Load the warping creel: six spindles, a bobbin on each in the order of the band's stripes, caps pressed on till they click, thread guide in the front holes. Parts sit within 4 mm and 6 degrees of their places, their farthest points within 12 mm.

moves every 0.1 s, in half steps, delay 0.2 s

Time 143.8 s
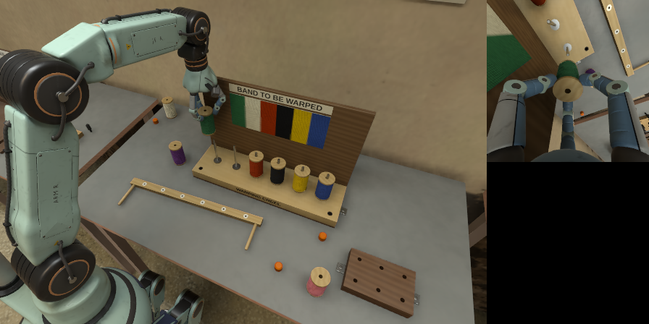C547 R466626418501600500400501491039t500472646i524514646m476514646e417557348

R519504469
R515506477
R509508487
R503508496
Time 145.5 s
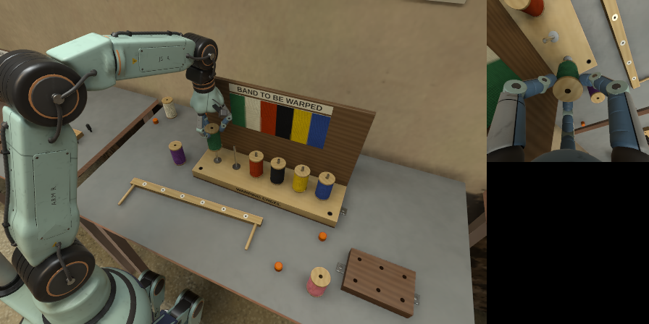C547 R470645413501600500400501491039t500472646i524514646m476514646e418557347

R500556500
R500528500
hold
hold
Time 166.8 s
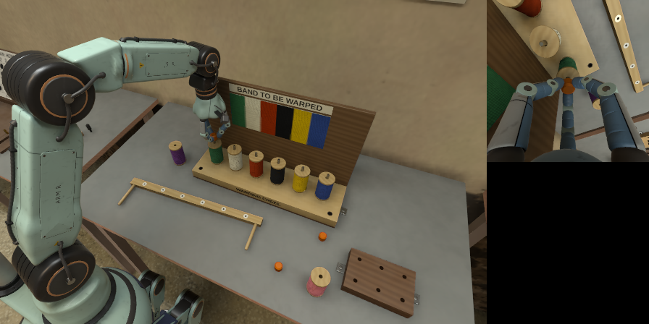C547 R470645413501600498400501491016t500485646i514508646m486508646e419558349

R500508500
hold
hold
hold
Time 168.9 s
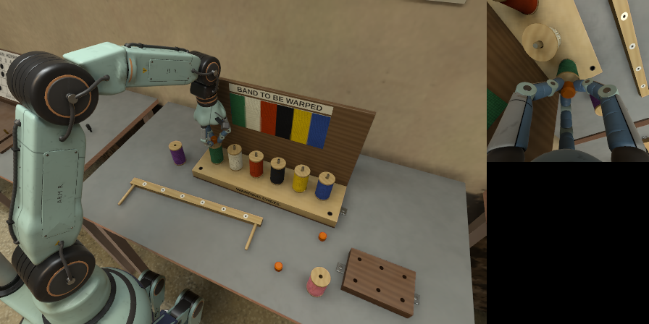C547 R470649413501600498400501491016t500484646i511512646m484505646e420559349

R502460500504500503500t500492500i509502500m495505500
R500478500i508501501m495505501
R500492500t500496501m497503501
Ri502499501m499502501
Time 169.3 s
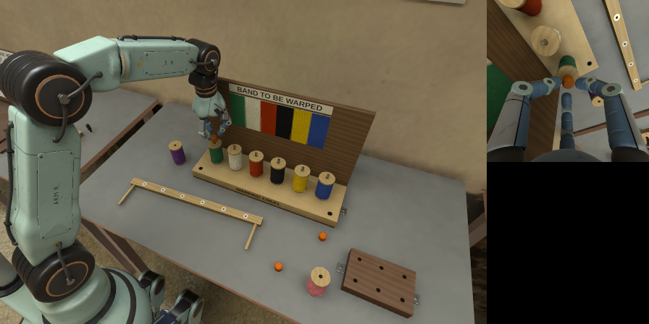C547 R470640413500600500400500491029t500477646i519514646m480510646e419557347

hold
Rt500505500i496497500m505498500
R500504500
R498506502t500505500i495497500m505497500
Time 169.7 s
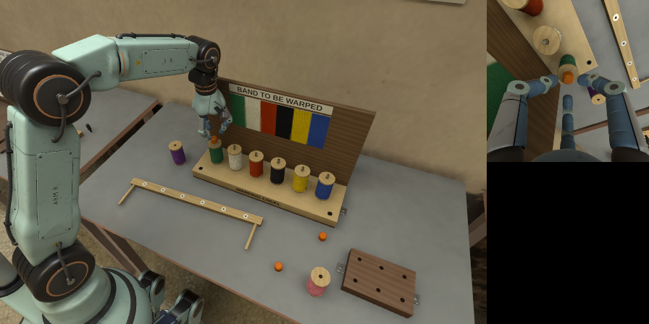C547 R470640413500600500400500491033t500476647i521513647m479512647e419557347

R498506502t500505500i496497500m505497500
R500504500t500505500i496497500m505497500
R500504500t500505500i495497500m505497500
R500506500t500505500i495497500m505497500
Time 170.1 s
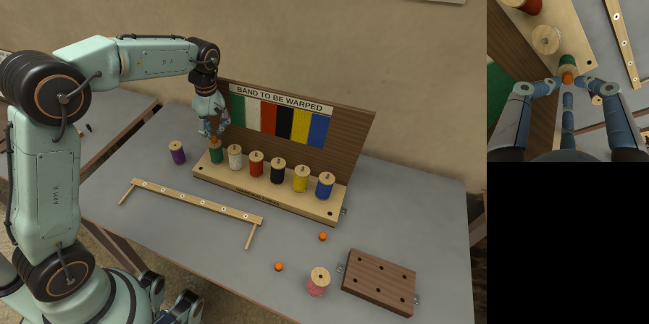C547 R470641413500600500400500491018t500483647i515509647m486508647e419557347

Rt500505500i495497500m505497500
R500504500t500505500i495497500m505497500
R500506500t500505500i495497500m505497500
R500508500t500505500i495497500m505497500
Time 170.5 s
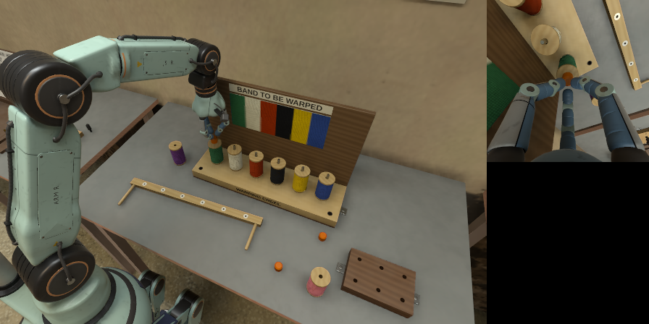C547 R470642413500600500400500491006t500489647i510506647m491505647e419557347

R500514500t500505500i495497500m505497500
R500520500t500501500i497499499m503498499
R500526498t500504498i493497497m506497497
R500536500i494497496
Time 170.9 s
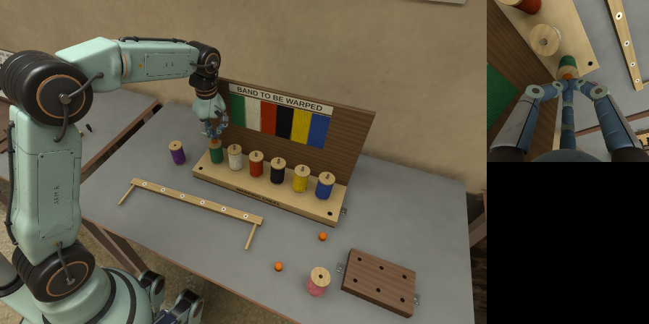C547 R470643413500600500400500491000t500492648i508503648m494503648e419557348

R502536500m506498497
Rt500507496i491495495m508497496
hold
Rt500507497
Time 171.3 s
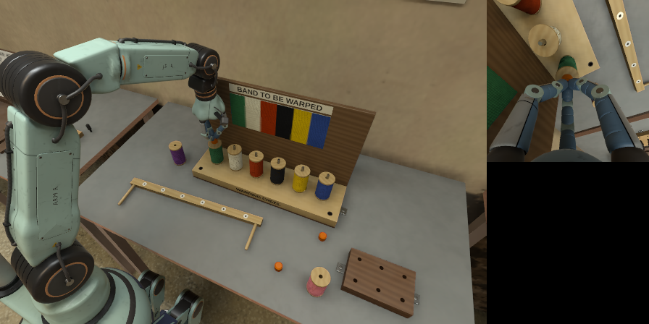C547 R470644413501600501400501491000t500491647i508504647m495502645e419557348

R502528500t500507497i490495496m507497497
R502514502t500501498i496499497m501500499
R502500502t500490500i507505499m490507501
R502496502t500485500i515509500m483511501
R498494502t500483501i516509501m483511502
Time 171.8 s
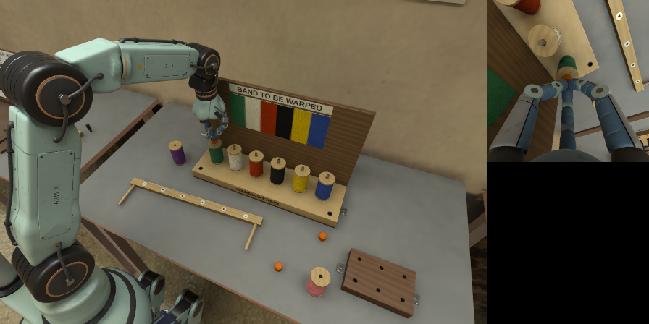C547 R470644413500600500400500491002t500490646i508504646m493503645e419558348

R485482505t500489500m488507501
R469470514502500498500i505503500
R441482529505500497500
R416502540507500497500
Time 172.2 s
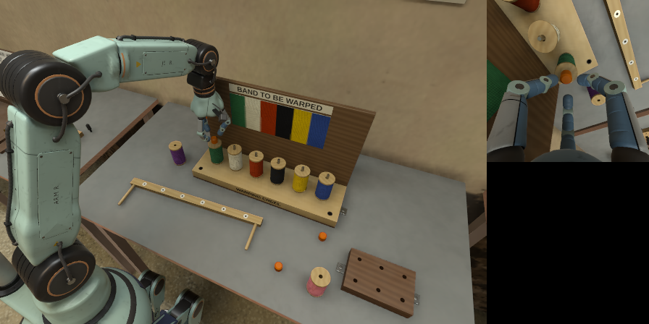C547 R467641414500600501400500491037t500473647i523513647m477513647e417557347

R406520548507500497500
R411528555507500497500
R421536566509500498500
R436542573509500498500
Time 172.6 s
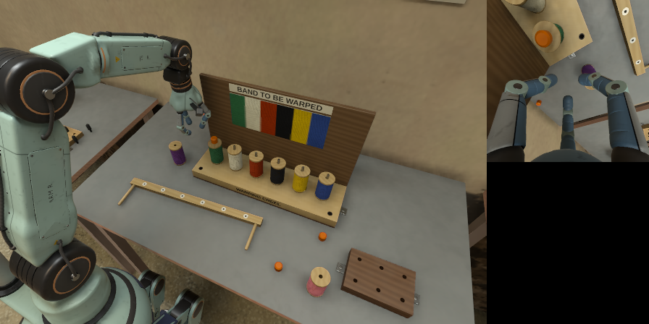C547 R448644425503600505400504491038t500473646i524514647m476514647e412555347

R457546583509500498500
R479546592509500498500
R498546598509500498500
R513544597507500497500
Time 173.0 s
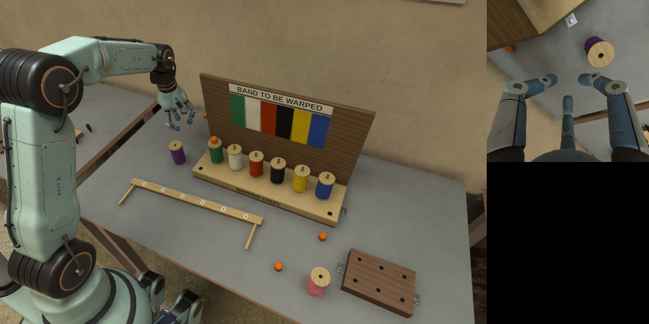C547 R439653443505599511401506491039t500473646i524514647m476514647e411561359

R527540597509500498500
R533538599509500498500
R538534595509500496500
R540532592
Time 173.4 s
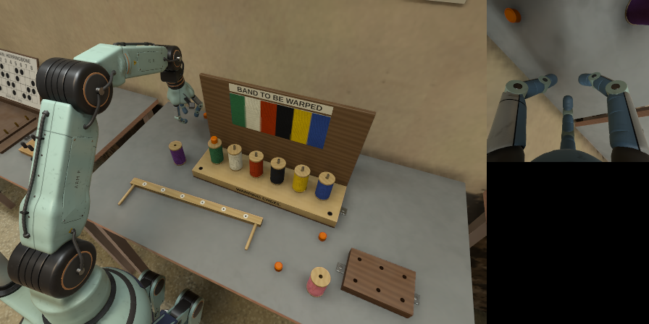C547 R444662467507598516401509492039t500473646i524514647m476514647e415576375

R535526577504500499500
R528522561504500499500
R518512532
hold
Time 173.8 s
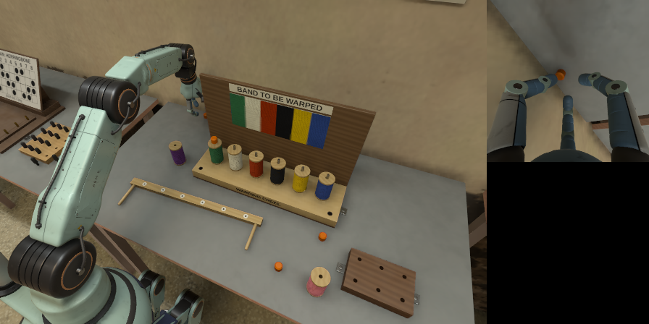C547 R450667481508598518401510492039t500473646i524514647m476514647e419595388

hold
hold
hold
hold
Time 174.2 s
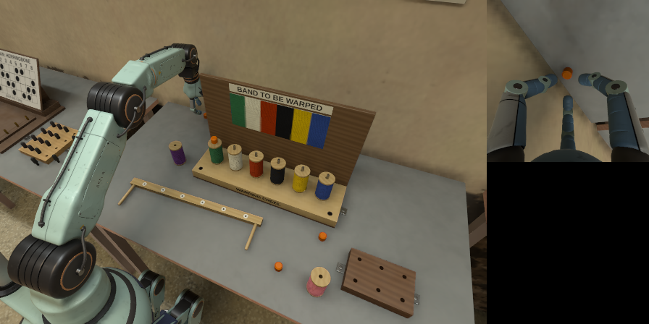C547 R451668482509598519401510492039t500473646i524514647m476514647e420596388

R503520507
R504538511
R506546511
R504540509
R503530507
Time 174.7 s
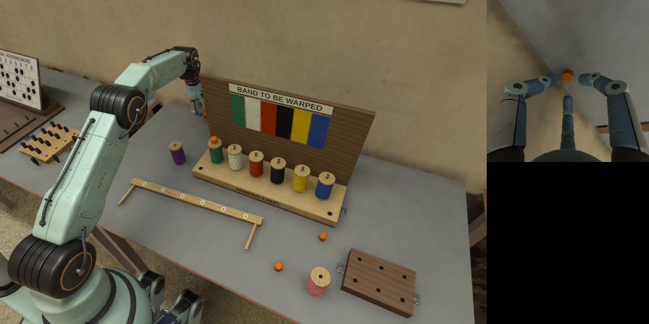C547 R452674484509598519401510492039t500473646i524514647m476514647e420601390

R501520504
hold
R500502500
hold
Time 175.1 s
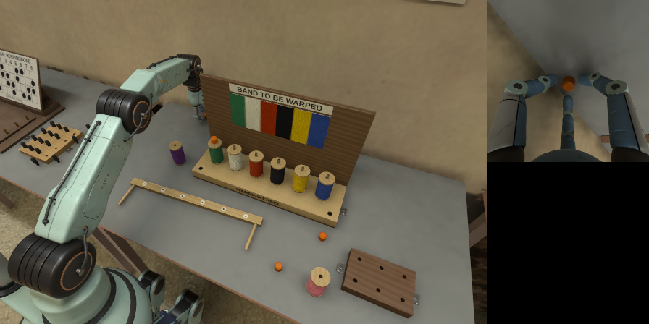C547 R452679485509598519401510492039t500473646i524514647m476514647e421604392

hold
R500500500500498500500t500505500i496498500m505497500
R500502500
Rt500505500i496498500m505497500
Rt500505500i496498500m505497500
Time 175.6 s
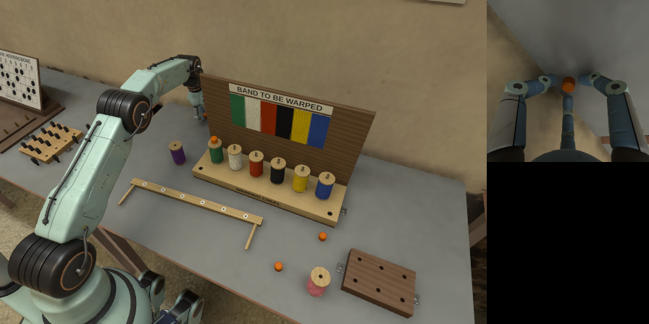C547 R452679485509598519401511491035t500475646i522513647m478513647e421604392

Rt500505500i496498500m505497500
R500502500t500505500i496497500m505497500
Rt500505500i496497500m505497500
Rt500505500i496497500m505497499
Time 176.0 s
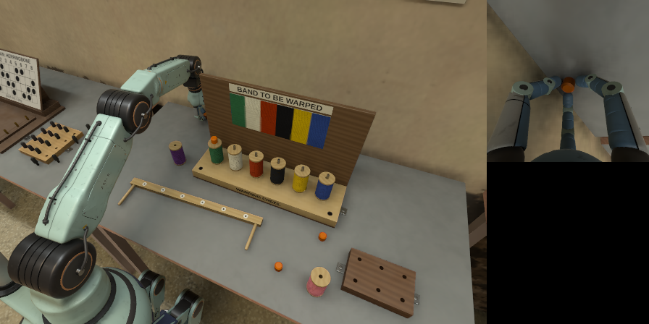C547 R452679485509598519401510491023t500481646i518510647m484509647e421604392

Rt500502498i496498498m505497497
Rt500507496i490494494m511494493
Rt500512493i483491490m517490489
Rt500514493i482491489m517490489
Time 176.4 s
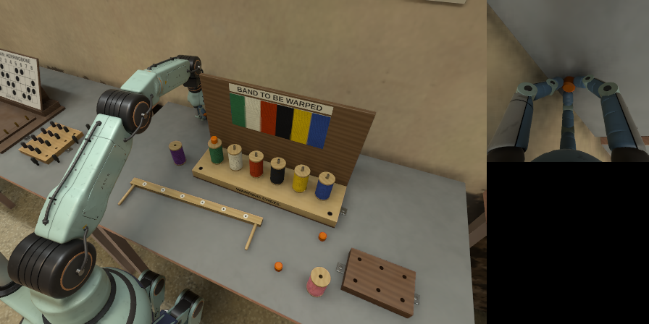C547 R452679485509598519401511491018t500483647i516509647m486508647e421604392

Ri483491490m516490490
hold
R498496498
R495482485
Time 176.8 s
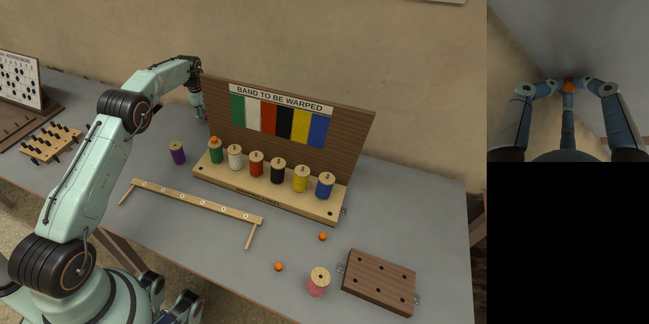C547 R452679485509598519401510491016t500484646i515508646m487507646e421604392

R489466465
R480458439498500500500
R474458419
R472456409496500499500
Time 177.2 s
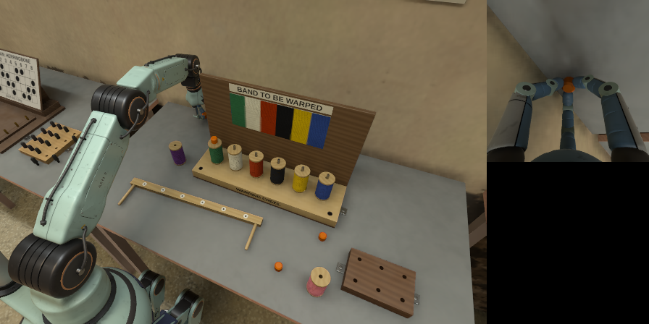C547 R450674480509598519401511491016t500484646i515508646m487507646e419591386

R474456407
R480454408496498501500
R484452407496498501500
R490450410496500499500
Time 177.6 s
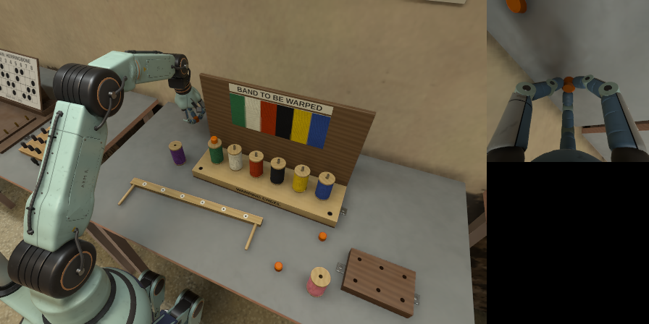C547 R444665460509598518401511491016t500484646i515508646m487507646e415571370

R496448411494500499500
R507444414
R519442416
R532444421496498501500
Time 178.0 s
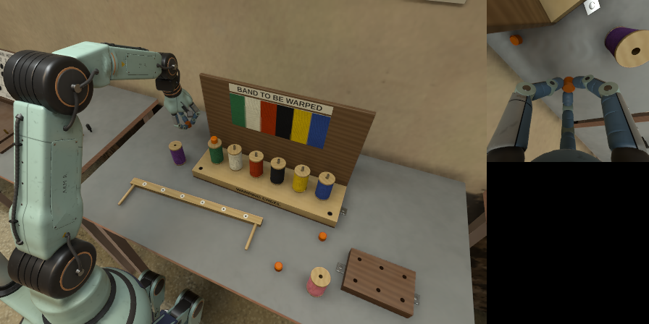C547 R442654440510598516401511490016t500484646i515508646m487507646e411558353

R545446428
R562452435496500499500
R575460442494500499500
R588472450
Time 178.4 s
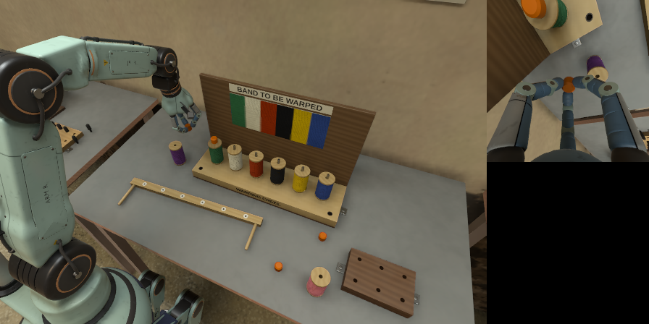C547 R452642422509599514401511489016t500484646i515508646m487507646e409552340

R594484460
R597496467
R594506470
R576516477
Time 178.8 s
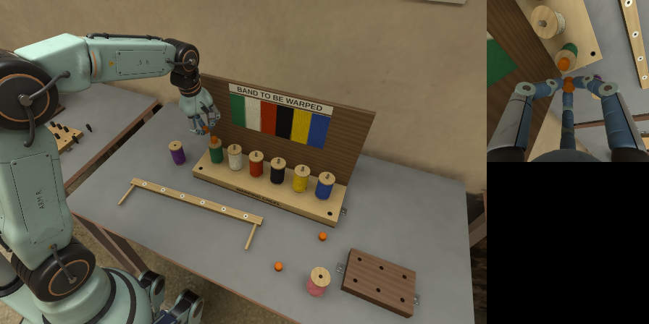C547 R469637413509599513401511489016t500484646i515508646m487507646e414553340

R557520483i483492490m515491491
R530514492
R509506498
hold
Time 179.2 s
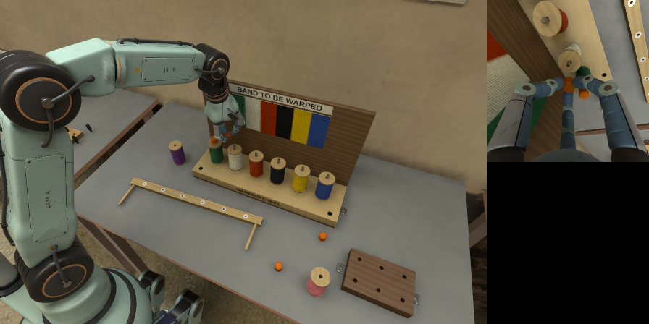C547 R485641408509599512401511489016t500484646i515508646m487507646e419555343

hold
R506500493
R509500486498500500500
R509504486
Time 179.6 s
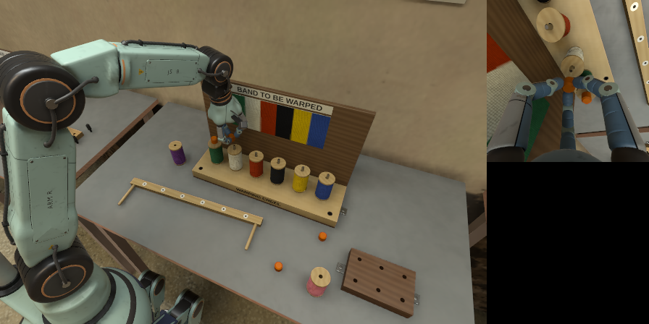C547 R485641408510599512401511489016t500484646i515508646m487507646e419555342

R506508489
R503512495
R502512498
R500510500
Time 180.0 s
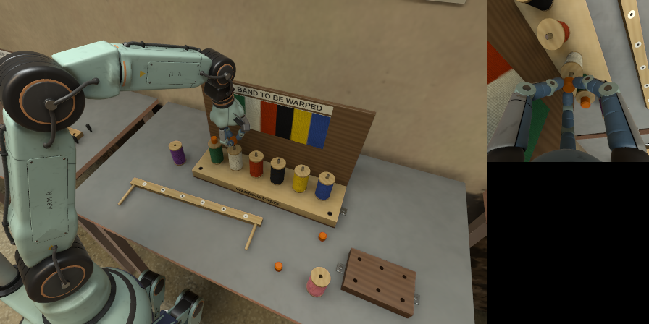C547 R486642405510599511401511488016t500484646i515508646m487507646e420555342

R500510500
R500510500
R500512500
hold
